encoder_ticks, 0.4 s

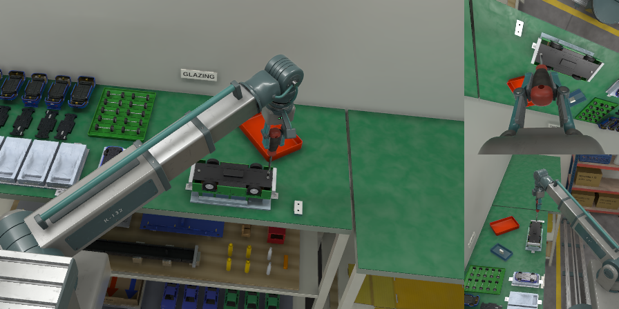R joints 48 105 110 115 0 -105 -70, 491 -494 238, 0 0 -100, -37 93 0, 28. Torso joints 599. Base. Camera -562 -425 1337, 67 2 -74, 9 -99 5
2597,3241,110,115,2048,856,1248,28,599,0,0,2048

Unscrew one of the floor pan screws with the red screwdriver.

2595,3242,110,114,2046,855,1959,23,599,0,0,2048
